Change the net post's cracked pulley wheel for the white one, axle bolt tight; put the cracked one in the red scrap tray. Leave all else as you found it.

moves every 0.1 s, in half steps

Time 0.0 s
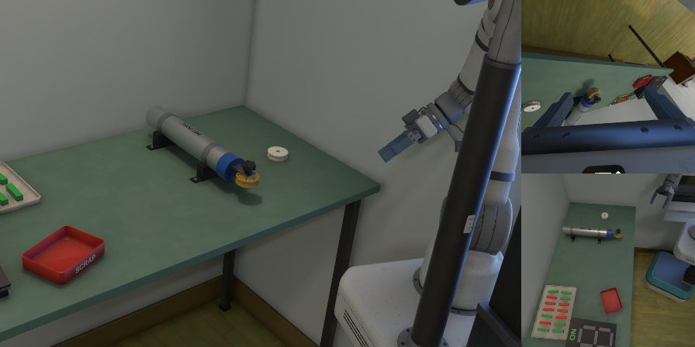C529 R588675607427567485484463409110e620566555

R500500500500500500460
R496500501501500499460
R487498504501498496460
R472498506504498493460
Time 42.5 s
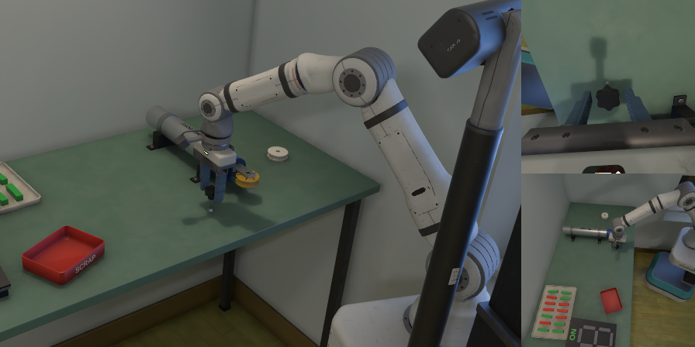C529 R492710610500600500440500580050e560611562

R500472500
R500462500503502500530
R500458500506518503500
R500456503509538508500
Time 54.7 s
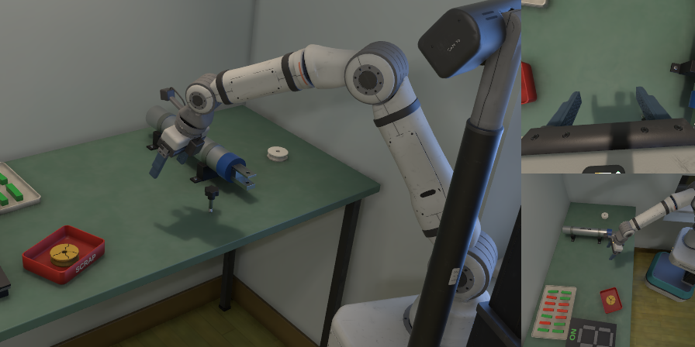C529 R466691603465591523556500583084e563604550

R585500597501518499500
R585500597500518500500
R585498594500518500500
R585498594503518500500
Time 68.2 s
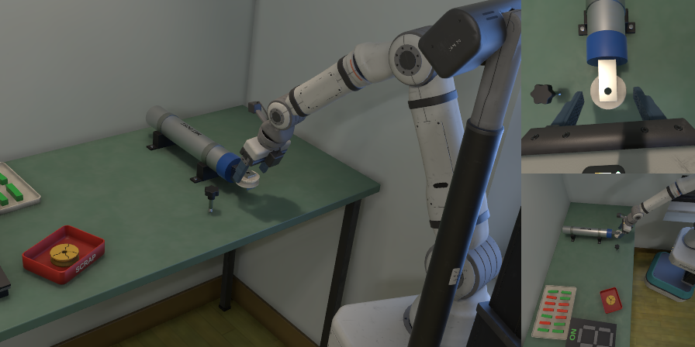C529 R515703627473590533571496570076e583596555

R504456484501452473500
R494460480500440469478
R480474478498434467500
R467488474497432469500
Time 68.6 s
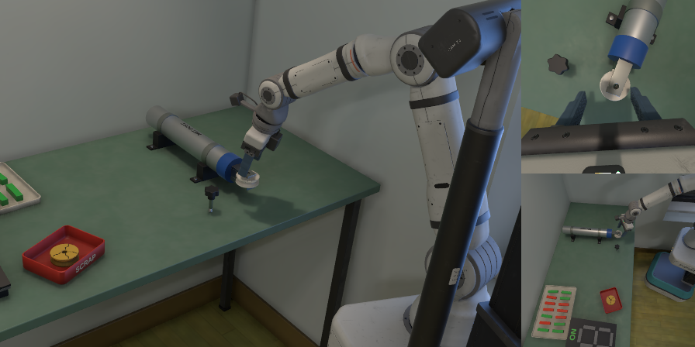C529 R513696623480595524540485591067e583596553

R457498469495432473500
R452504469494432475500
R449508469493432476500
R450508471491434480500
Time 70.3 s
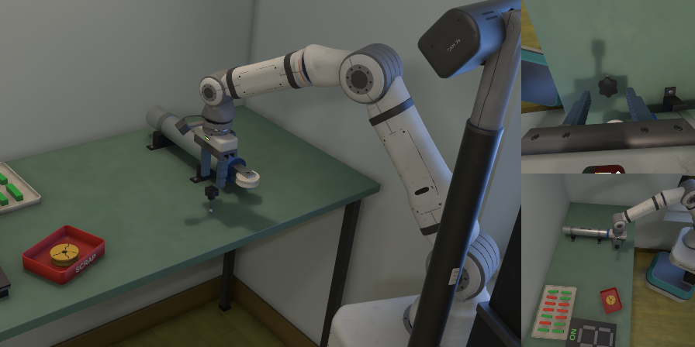C529 R493701610500600500441500580054e562609560

R500542500
R500536500
R500526500
R501516499
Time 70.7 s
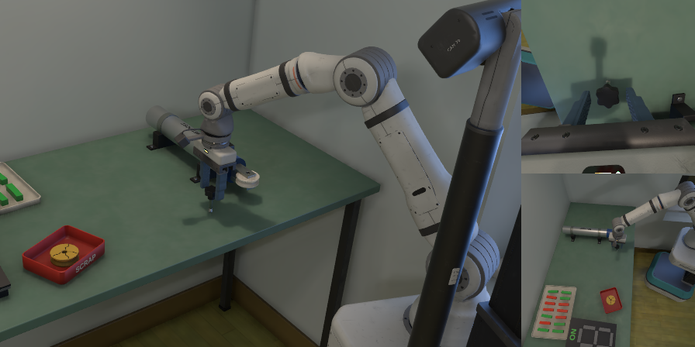C529 R493709610500600500441500580054e560611562

hold
R500502500
hold
hold
R500498500500500500460
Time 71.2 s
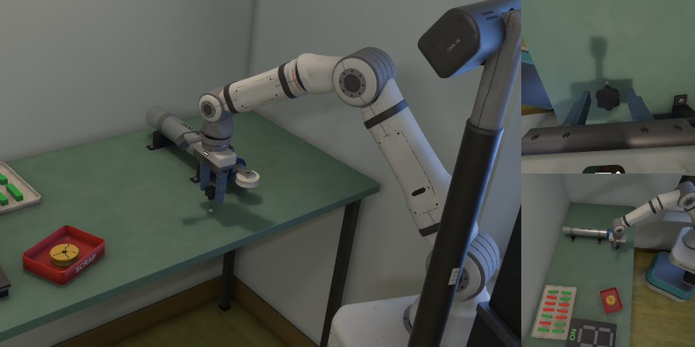C529 R493711610500600500441500580054e560611562

R500498500500500500460
R500500500500500500460
R500500500500500500460
R500500500500500500463
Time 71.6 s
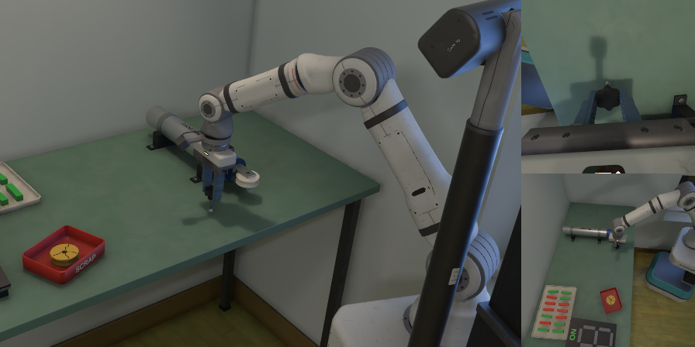C529 R493711610500600500441500580033e560612562

hold
hold
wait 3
R500492500500494500500
R500482500500486500500
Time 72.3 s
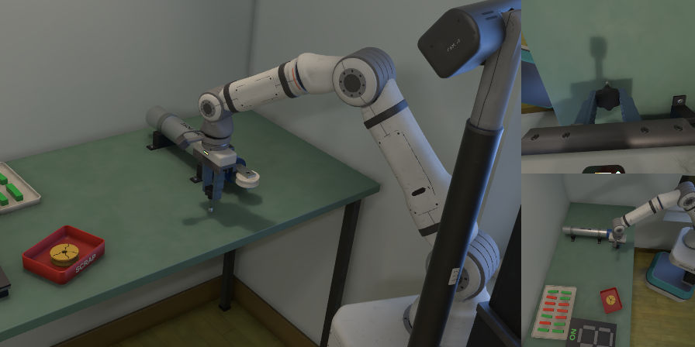C529 R493710610500600500438500579032e560611562

R500464500500474500500
R501450499500464500500
R501432499500452500500
R503424503500444500500
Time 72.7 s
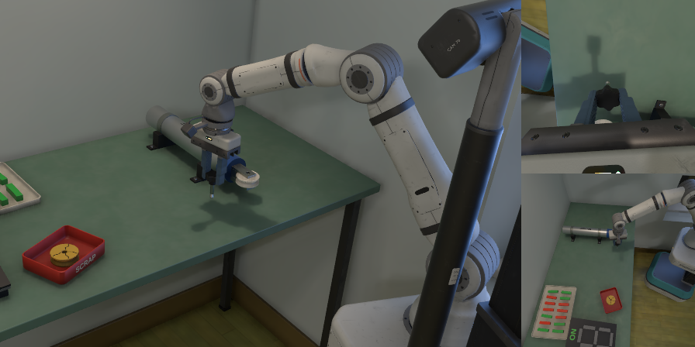C529 R493698610500600500418500558032e563609560

R510426510500436500500
R521436518499432501500
R536452529499432501500
R547466540500432500500
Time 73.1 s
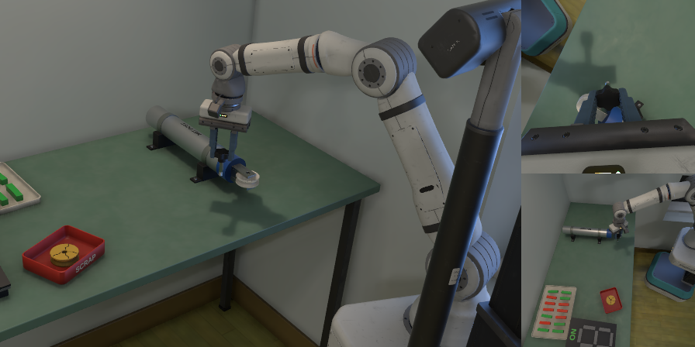C529 R498686615500600500401500513032e568605559

R553484546500436500500
R554494547500442500500
R550500543500452500500
R544502538501458501500
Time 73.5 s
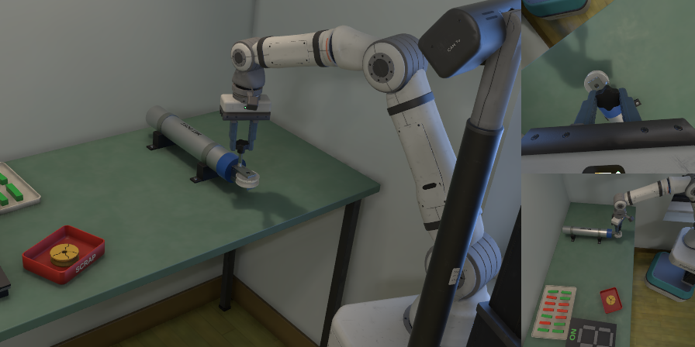C529 R509685624500600500404500474032e573603562

R534506528501468501500
R524510521501476499500
R513514513501486499500
R506514506
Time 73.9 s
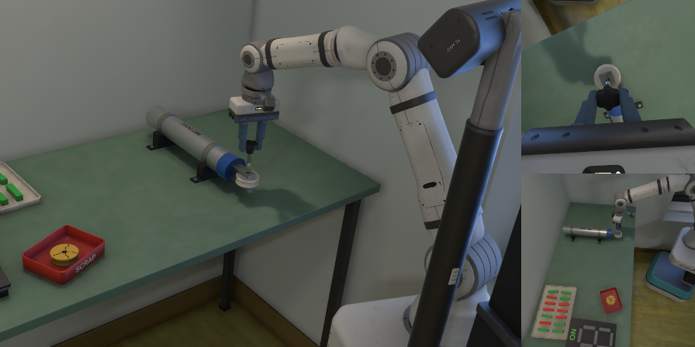C529 R514688628500600500409500459032e575603564

R503508500500498500500
hold
R500500500
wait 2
R500502500
R500506500
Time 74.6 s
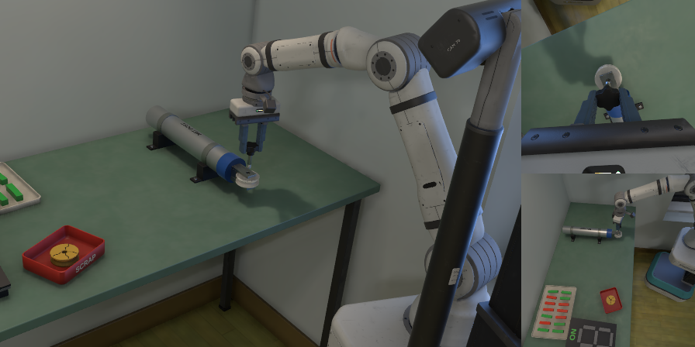C529 R514689628500600500409500459032e575603564

R500510500
R499510501
R500510500
R500510500
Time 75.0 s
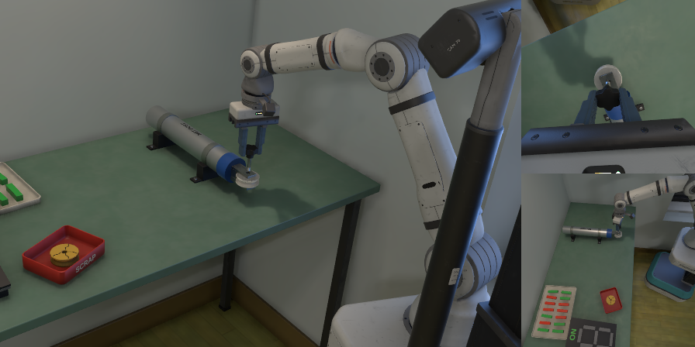C529 R514690628500600500409500459032e575604565

R500510500
R500510500
R500510500
R501510499
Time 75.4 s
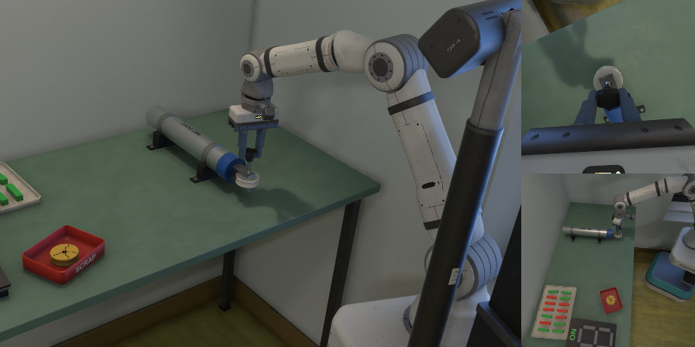C529 R514693628500600500409500459032e574604565

R501510499
R500510500
R500510500
R500510500
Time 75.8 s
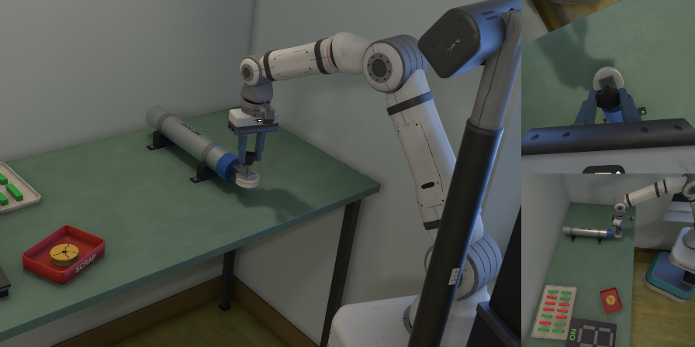C529 R514695628500600500409500459032e574605566

R500510500
R500510500
R500510500
R500510500
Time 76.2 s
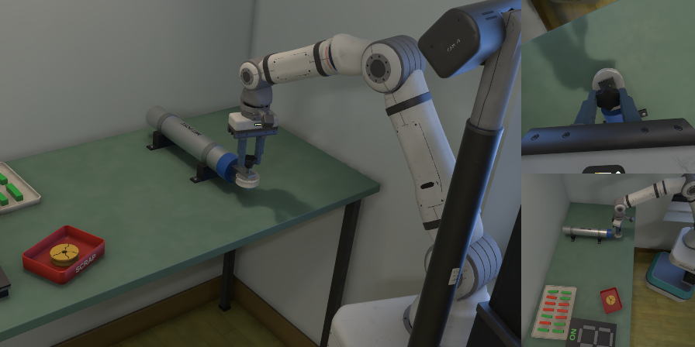C529 R514697628500600500409500459032e573605566

R500510500
R501510499
R501510499
R500510500
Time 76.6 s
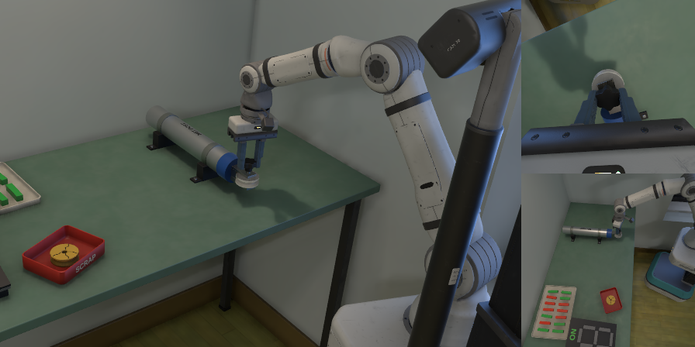C529 R514700628500600500409500459032e573606567

R500500500500500500500
hold
hold
hold
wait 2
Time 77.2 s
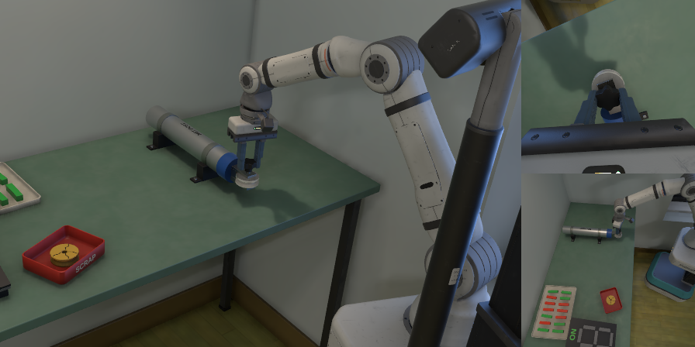C529 R514700628500600500409500459032e573606567

R501500501500512500500
R501500501501526499500
R501500501500550497500
R501500501499572499500
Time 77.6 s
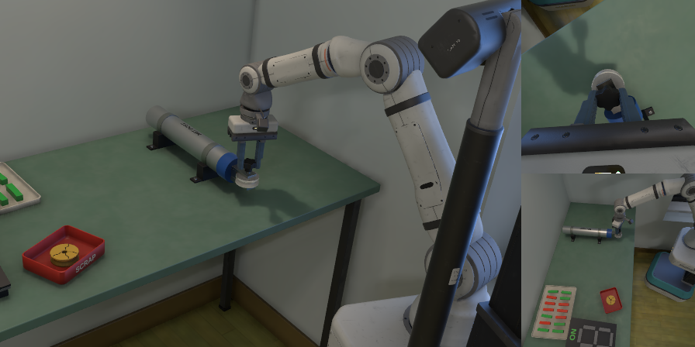C529 R514700628500600500404500471032e573606567

R501500501499592499500
R501500501499604499500
R501500501499612499500
R501500501499614499500
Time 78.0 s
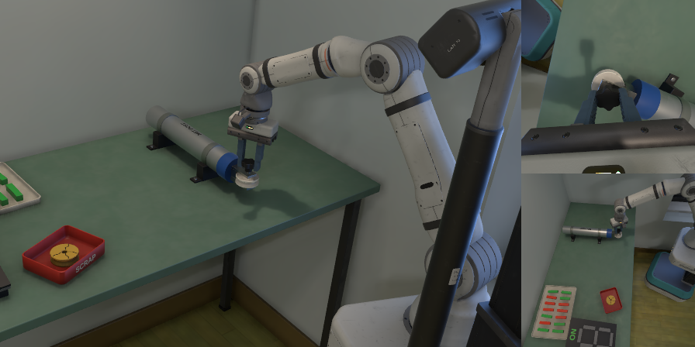C529 R514700628500600500411499546032e573606567

R501500501499614499500
R501500501499612499500
R500500500499612499500
R500500500497614500500
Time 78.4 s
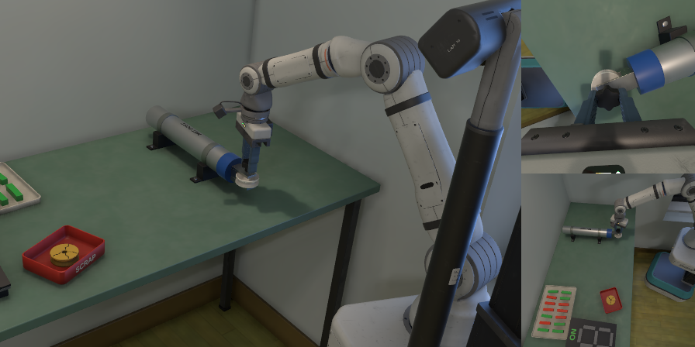C529 R514700628500600501473499596032e573606567

R501500501497614500500
R500500503497612500500
R500500503497612500500
R500500503497612500500
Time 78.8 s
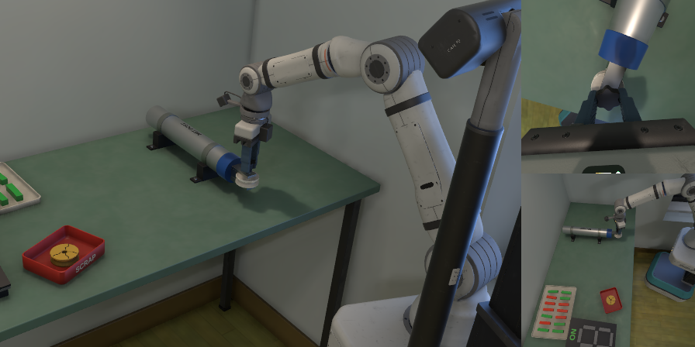C529 R514700628500600501551499586032e573606567

R500500503497614500500
R500500503497614500500
R500500503499612501500
R500500503499612501500
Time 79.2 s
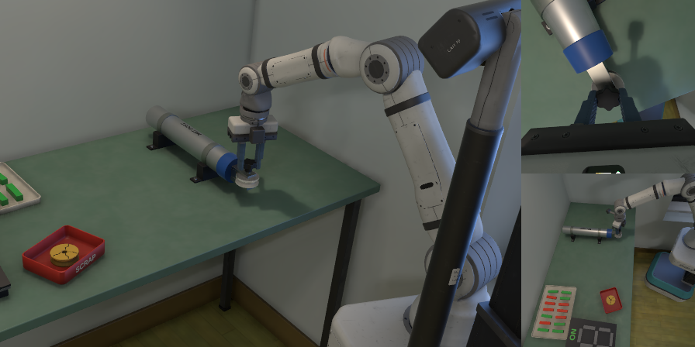C529 R514700628500600501595499531032e573606567

R500500503499612501500
R500500503499612501500
R501500504499612501500
R501500504499614501500
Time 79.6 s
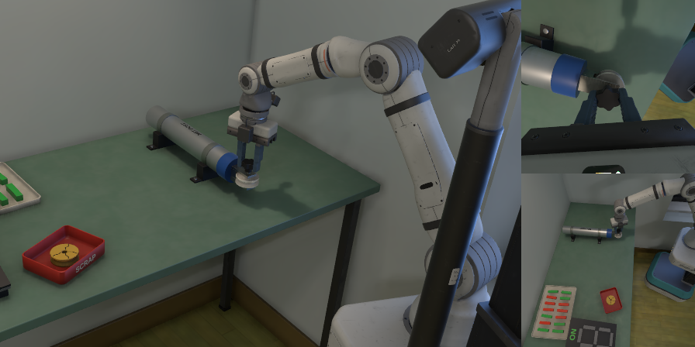C529 R514700628500600500583500444032e573606567

R501502504500614500500
R503502503500612500500
R503502503500612500500
R503502503500612500500
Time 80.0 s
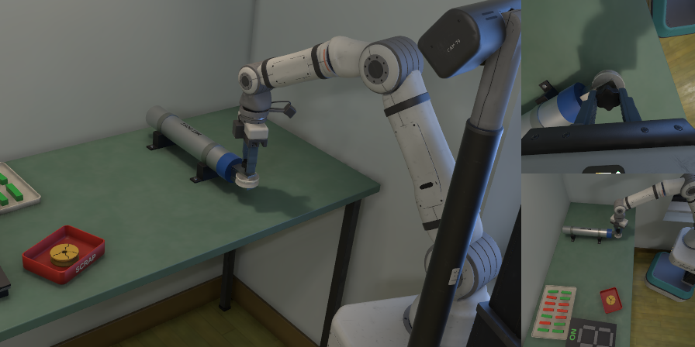C529 R513700628500600500526500403032e573606567

R503502503500604500500
R503502503500588500512
R503502503500556500500
R501502501500526500500
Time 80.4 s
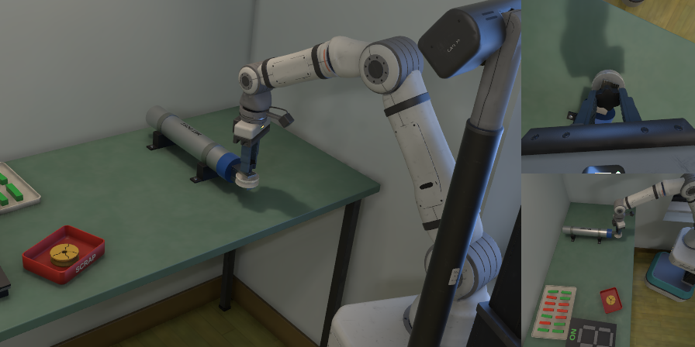C529 R513700628500600500456500410032e573606567

R501502501500508500500
hold
hold
hold
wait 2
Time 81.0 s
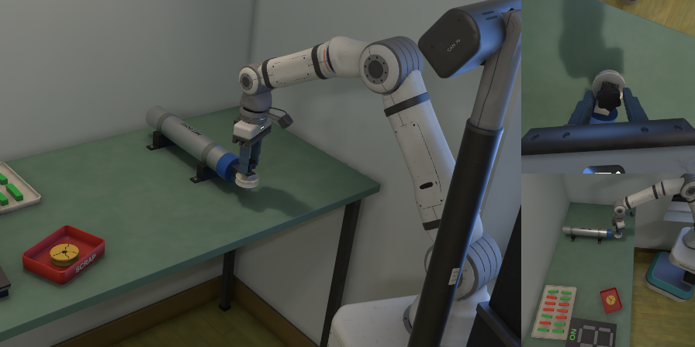C529 R514701628500600500453500412044e573606567

R500498500500464500500
R500498500500428500500
R500500500500402500500
R501500499500392500500
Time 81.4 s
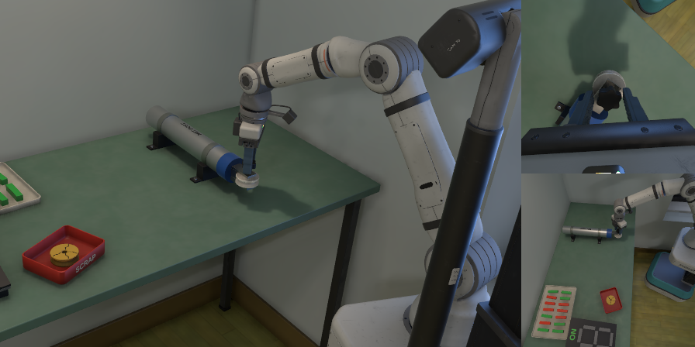C529 R514700628500600500494500400044e573606567

R501500499501386501500
R500498500500384503500
R500498500500384500500
R500500500500384500500
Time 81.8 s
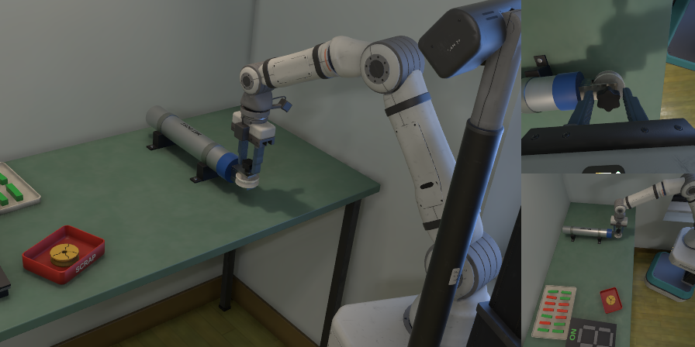C529 R514700628500600500570500429044e573606567

R500500500500384500500
R500500500500386500500
R500500500500386500500
R501500499500384500500
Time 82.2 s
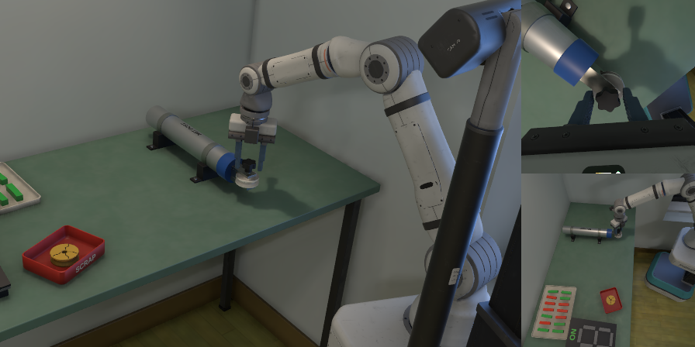C529 R514700628500600500600500493044e573606567

R501498499500384500500
R500498500500384500500
R500500500500384500500
R500500500500384500500
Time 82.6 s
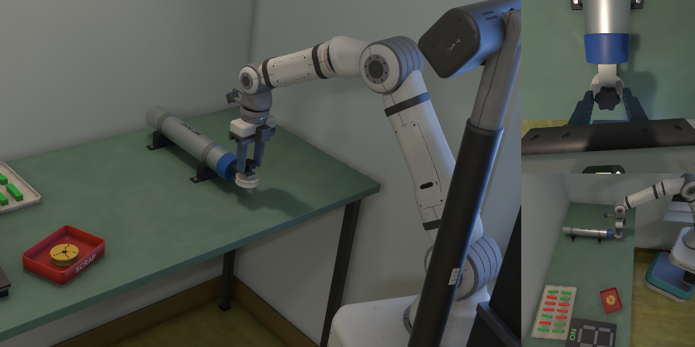C529 R514700628500600500564500577044e573606567

R500500500500384500500
R500498500499384501500
R500500500499386501500
R500500500501386501500
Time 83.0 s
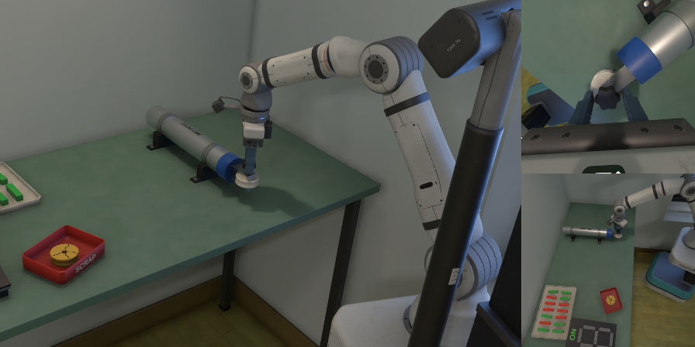C529 R514700628500600499486501599044e573606567

R500500500501384501500
R501498499501384501500
R503500500500384500500
R500500500500386500500
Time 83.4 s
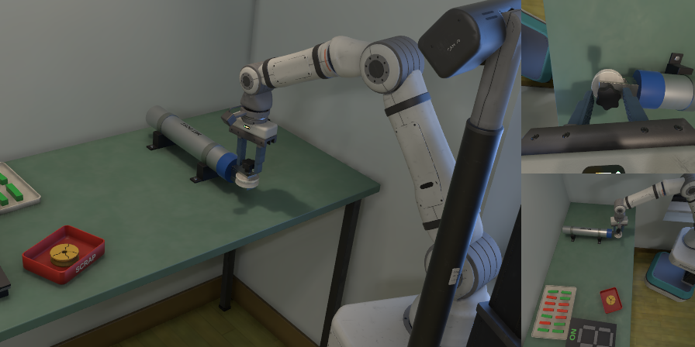C529 R514700628500600500417500556044e573606567

R500500500500396500500
R500498500500410500460
R500498500500442500460
R500500500500474500460
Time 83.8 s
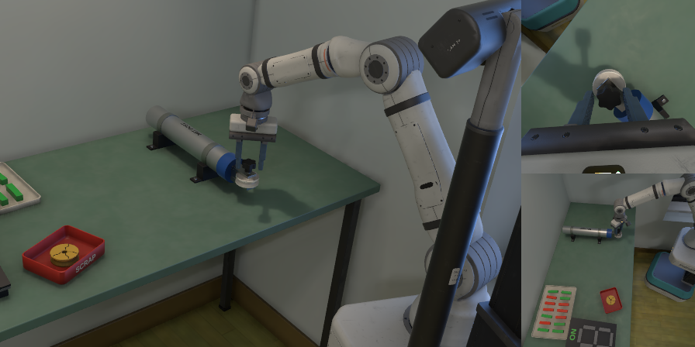C529 R514700628501600500400501499044e573606567

R500500500500494500460
hold
R503500500500500500500
hold
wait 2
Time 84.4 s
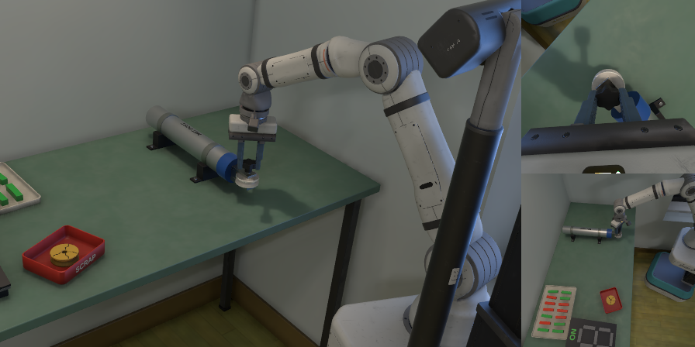C529 R514700628501600500400501493032e573606567

R503500500500536500500
R503500500500574500500
R501500499500600500500
R501500499500612500500
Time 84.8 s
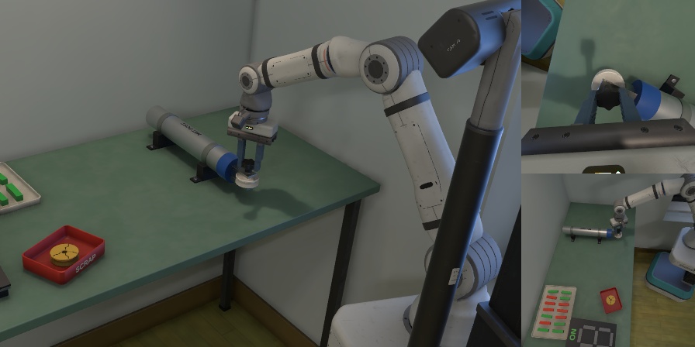C529 R514700628500600500411500545032e573606567

R501500499500616500500
R501500499500616500500
R500500500500616500500
R500500500499616499500
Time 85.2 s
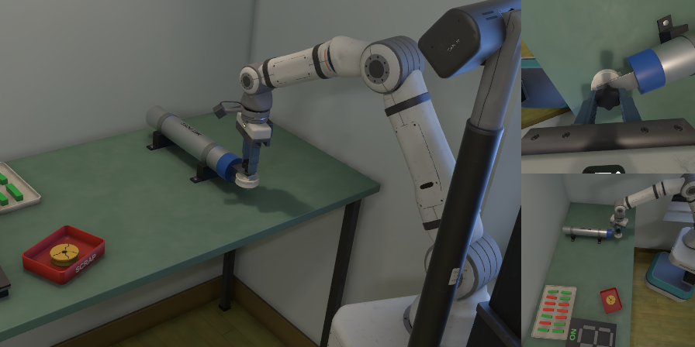C529 R514700628500600500474500597032e573606567

R500500500499614499500
R500500500499614499500
R500500500499616499500
R500500503499616499500
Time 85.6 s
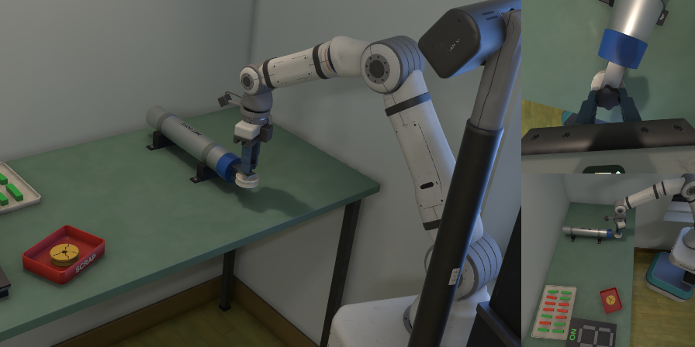C529 R514700628500600500554500584032e573606567

R500500503499616499500
R500500503499616499500
R500500503499616499500
R500500503499616499500
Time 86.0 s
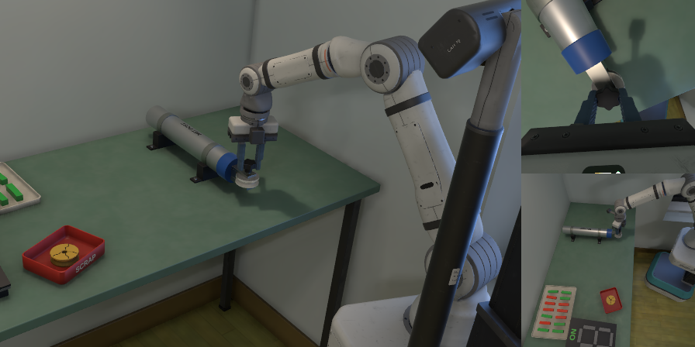C529 R514700628500600501596500527032e573606567

R501500504499616499500
R501500504497616500500
R503500503497616500500
R503500503499616499500
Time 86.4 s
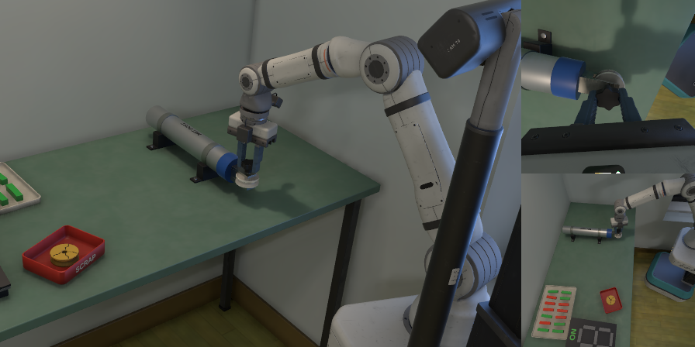C529 R513700628500600501578501438032e573606567

R503500503499616499500
R503500503499616499500
R503500503499616499500
R504500501499614499500
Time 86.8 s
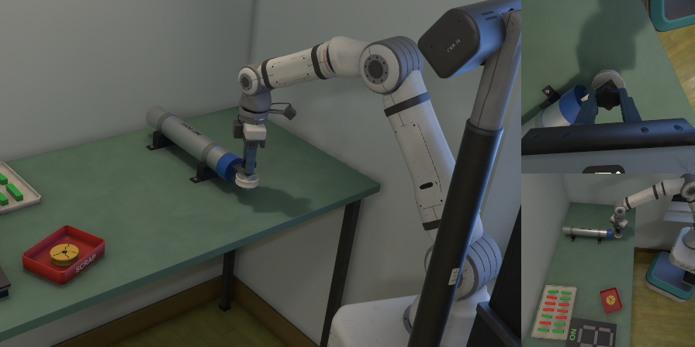C529 R513700628500600501506501400032e573606567

R504500501499604499500
R504500501499590499512
R504500501499558501500
R504500501500526500500
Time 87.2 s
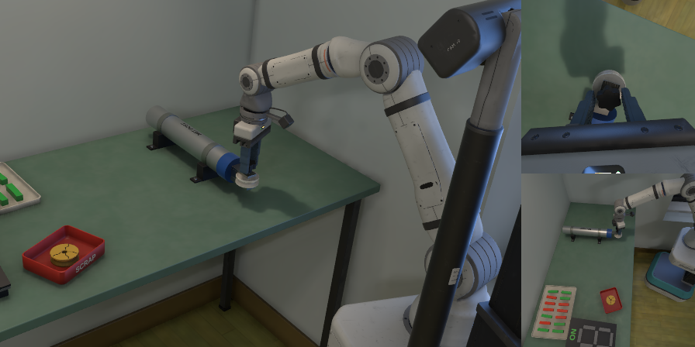C529 R514701628500600501454500411044e573606567

R501498499499508499500
hold
hold
R500500500
hold
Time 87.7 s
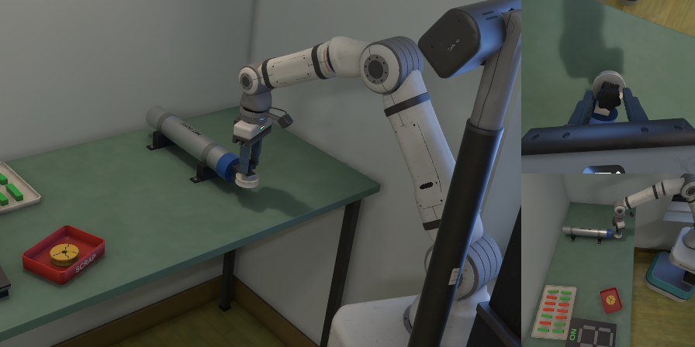C529 R514700628500600500452500412044e573606567

hold
hold
R500500500501464501500
R500500500501428501500
R501498499500406500500
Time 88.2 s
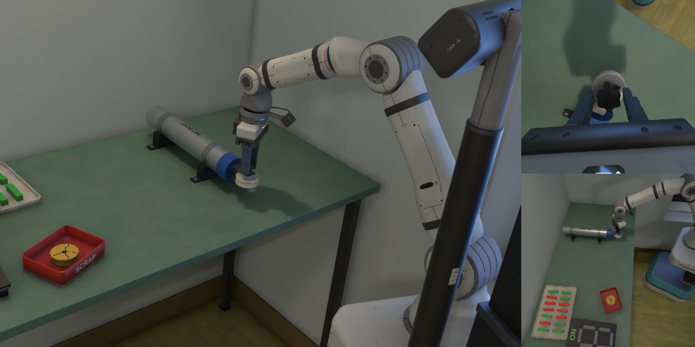C529 R514701628500600501468501405044e573606567

R500498500500398500500
R500500500500392500500
R500500500500392500500
R500500500500392500500
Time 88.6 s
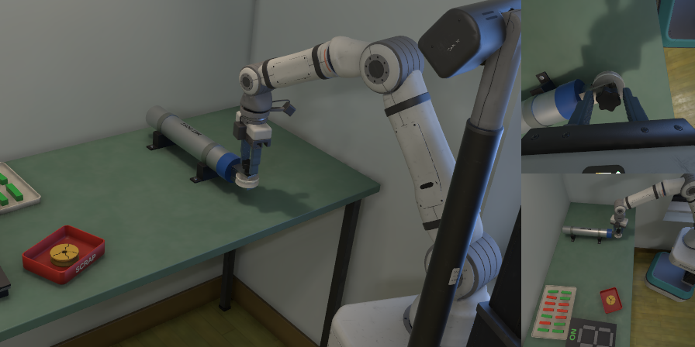C529 R514700628500600501549500413044e573606567

R500500500499394501500
R500500500499394501500
R500500500500392500500
R500500500500392500500
